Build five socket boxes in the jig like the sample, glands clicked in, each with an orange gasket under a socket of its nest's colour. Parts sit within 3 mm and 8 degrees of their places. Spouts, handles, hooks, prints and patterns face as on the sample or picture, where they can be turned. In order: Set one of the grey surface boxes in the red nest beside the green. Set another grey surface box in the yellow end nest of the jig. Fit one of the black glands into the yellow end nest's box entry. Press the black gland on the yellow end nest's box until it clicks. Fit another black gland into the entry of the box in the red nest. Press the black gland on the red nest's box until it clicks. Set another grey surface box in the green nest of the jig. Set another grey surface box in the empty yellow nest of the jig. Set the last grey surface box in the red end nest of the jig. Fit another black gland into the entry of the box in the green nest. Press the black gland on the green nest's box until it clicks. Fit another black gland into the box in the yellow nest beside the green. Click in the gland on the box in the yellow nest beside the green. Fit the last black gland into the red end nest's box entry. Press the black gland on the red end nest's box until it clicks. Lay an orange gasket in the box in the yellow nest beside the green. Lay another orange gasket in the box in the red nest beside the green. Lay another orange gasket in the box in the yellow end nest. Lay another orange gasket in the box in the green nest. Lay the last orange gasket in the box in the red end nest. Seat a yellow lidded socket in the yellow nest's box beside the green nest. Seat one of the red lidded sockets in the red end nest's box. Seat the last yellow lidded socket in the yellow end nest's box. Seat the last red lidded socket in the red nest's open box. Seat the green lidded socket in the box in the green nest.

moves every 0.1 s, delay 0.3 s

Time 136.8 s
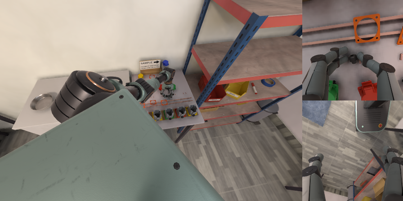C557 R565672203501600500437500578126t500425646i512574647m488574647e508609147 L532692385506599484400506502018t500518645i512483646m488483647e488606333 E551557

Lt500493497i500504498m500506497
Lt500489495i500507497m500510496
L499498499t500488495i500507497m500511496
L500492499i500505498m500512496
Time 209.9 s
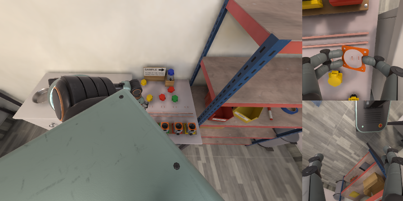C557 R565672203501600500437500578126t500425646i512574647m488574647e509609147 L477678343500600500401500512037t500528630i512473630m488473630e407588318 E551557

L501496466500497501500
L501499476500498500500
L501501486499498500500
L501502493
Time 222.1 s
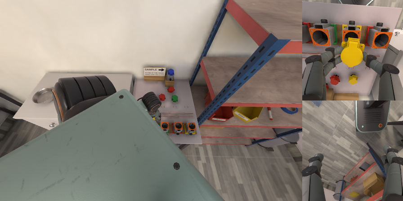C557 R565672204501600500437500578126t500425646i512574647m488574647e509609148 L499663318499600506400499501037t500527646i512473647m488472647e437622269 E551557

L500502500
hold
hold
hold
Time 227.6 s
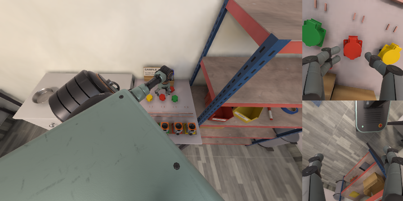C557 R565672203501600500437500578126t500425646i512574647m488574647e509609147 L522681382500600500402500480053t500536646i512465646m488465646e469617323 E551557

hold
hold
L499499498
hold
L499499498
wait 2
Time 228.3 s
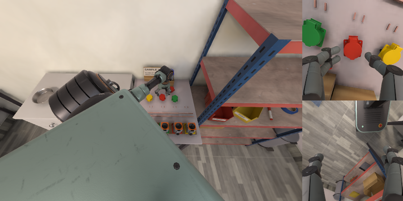C557 R565672203501600500437500578126t500425646i512574647m488574647e509609147 L522681382500600500402500480053t500536646i512465646m488465646e468617323 E551557

L499505499t500502500i500498500m500499500
L499511499
L499513499
L500512499
L500508499
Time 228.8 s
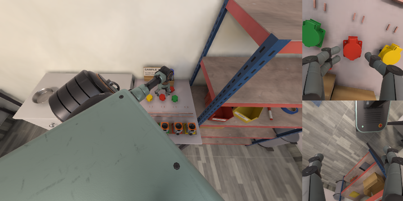C557 R565672203501600500437500578126t500425646i512574647m488574647e509609147 L522683381499600500402500480054t500536646i512465646m488465646e469617323 E551557

L500503499
hold
hold
L499499499
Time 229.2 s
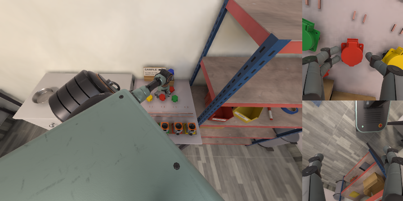C557 R565672203501600500437500578126t500425646i512574647m488574647e509609147 L522687381499600500402500480056t500537646i512464646m488464646e470617322 E551557

hold
Lt500496500i500504500m500504500
Lt500488500i500512500m500512500
Lt500488500
Lt500499500i500501500m500501500
Lt500496499i500502500m500503500
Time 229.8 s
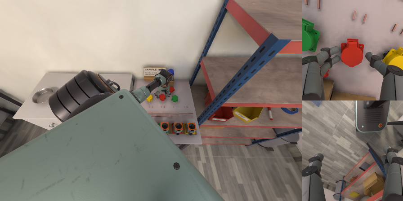C557 R565672203501600500437500578126t500425646i512574647m488574647e509609147 L522688381500600500402500480053t500536646i512465646m488466646e470617322 E551557

Lt500492497i500504499m500506498
Lt500489497i500508498m500509498
L500493499
L499487498t500490498i500508498m500509498
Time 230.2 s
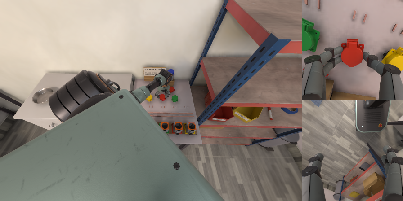C557 R565672203501600500437500578126t500425646i512574647m488574647e509609147 L522688381500600500402500480040t500529645i512472646m488471647e470617322 E551557

L495485493m500509498
L489487484500501499500
L479486471500503499500
L471484460500504499500
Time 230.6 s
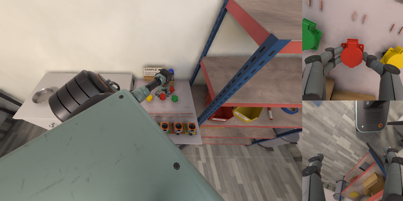C557 R565672203500600500437500578126t500425646i512574647m488574647e509609147 L521684381500600500402500480037t500527645i512473646m488473646e467618322 E551557

L467483452500504499500
L466484450499504500500
L465484449499505500500
L465484449499505499500
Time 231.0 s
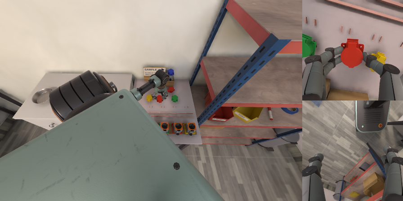C557 R565672203500600500437500578126t500425646i512574647m488574647e509609147 L512678367501600501401501485037t500527645i512473646m488473646e447619314 E551557

L466485451499505499500
L465486450500505499500
L466487451500505499500
L467488452499504499500
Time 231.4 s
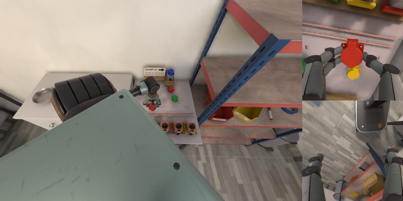C557 R565672203501600500437500578126t500425646i512574647m488574647e509609147 L497671345502600501400502492037t500527645i512473646m488473646e421609310 E551557

L473491458499504500500
L480495468499503500500
L487498480499502500500
L492499488
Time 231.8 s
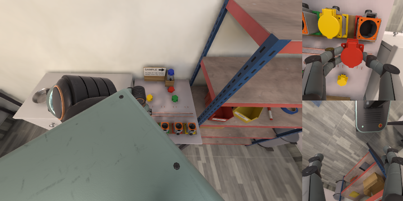C557 R565672204501600500437500578126t500425646i512574647m488574647e509609147 L482666324503600501400503499037t500527645i512473646m488473646e403587314 E551557

L496501494
L498502497
hold
hold
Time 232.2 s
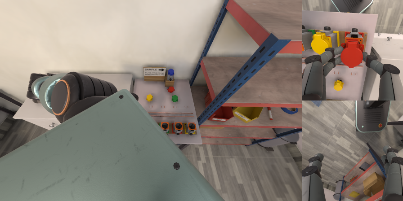C557 R565672203501600500437500578126t500425646i512574647m488574647e509609147 L477665316503600500400503502037t500527645i512473646m488473646e400580316 E551557

hold
hold
hold
L501500501
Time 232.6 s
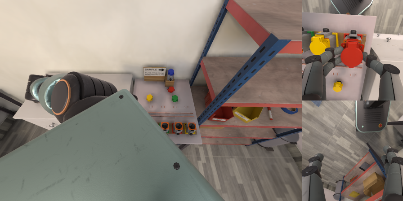C557 R565672204501600500437500578126t500425646i512574647m488574647e509609147 L476666315503600500400503502037t500527645i512473646m488473646e400580315 E551557

L502500501
hold
hold
hold
L501504500
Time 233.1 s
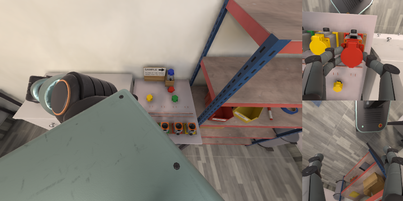C557 R565672203501600500437500578126t500425646i512574647m488574647e509609147 L477666316503600500400503501037t500527645i512473646m488473646e400582314 E551557

L501510499500500499500
L500512499
L500512499
L501511499
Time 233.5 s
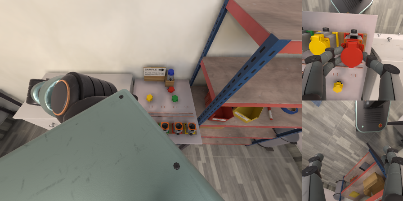C557 R565672203501600500437500578126t500425646i512574647m488574647e509609147 L477668316504600500400504501037t500527645i512473646m488473646e400585309 E551557

L500511499
L500507500
L501503500
L501501500
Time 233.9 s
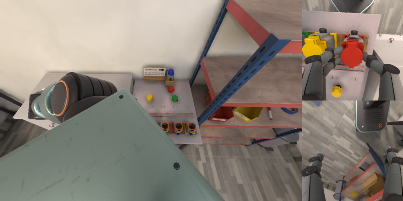C557 R565672204501600500437500578126t500425646i512574647m488574647e509609147 L477674316504600500400504501037t500527645i512473646m488473646e401591300 E551557

hold
hold
Lt500493499i500507499m500507499
Lt500498500i500502500m500502500
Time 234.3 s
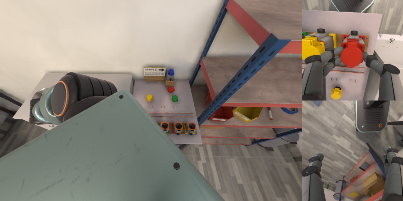C557 R565672204501600500437500578126t500425646i512574647m488574647e509609147 L477675316504600500400504502037t500527645i512473646m488473646e401593298 E551557

Lt500501500i500499500m500499500
Lt500502500i500497500m500498500
Lt500503500i500496500m500497500
Lt500504500i500495500m500496500
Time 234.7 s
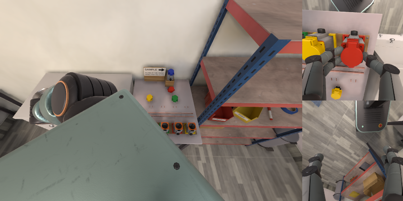C557 R565672204501600500437500578126t500425646i512574647m488574647e509609147 L477675316504600500400504502038t500528645i512472646m488472647e401593298 E551557

Lt500509500i500493500m500492500
Lt500507500i500495500m500494500
hold
Lm500499500
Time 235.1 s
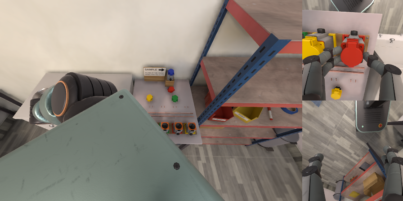C557 R565672204501600500437500578126t500425646i512574647m488574647e509609147 L477675316504600500400504502048t500533645i512467646m488467647e401593298 E551557

L500498500
L500493499
L500487500
L501486502
L502487505
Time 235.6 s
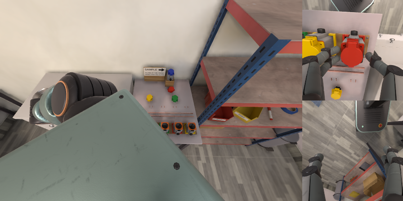C557 R565672204501600500437500578126t500425646i512574647m488574647e509609147 L477674316504600500400504501056t500537645i512464646m488464647e401591300 E551557

L505492515500501501500
L509498528500502501500
L513504542500503501500
L516506552500503501500
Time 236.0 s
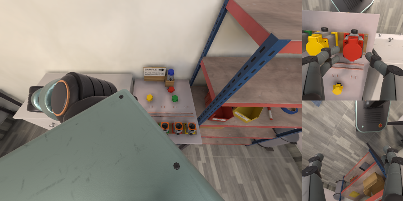C557 R565672204501600500437500578126t500425646i512574647m488574647e509609147 L477669318504600500400504502056t500537645i512464646m488464647e401585312 E551557

L517507555500503501500
L517508555501503501500
L517508554501503501500
L517509556501504501500
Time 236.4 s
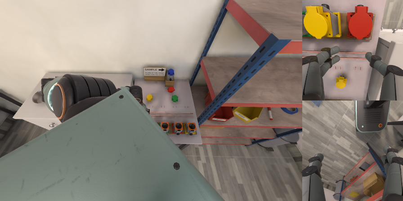C557 R565672203501600500437500578126t500425646i512574647m488574647e509609147 L483671337502600499400502506056t500537645i512464646m488464647e410591319 E551557

L517510555501504501500
L515510550501503501500
L512509540501502501500
L509508529501502500500
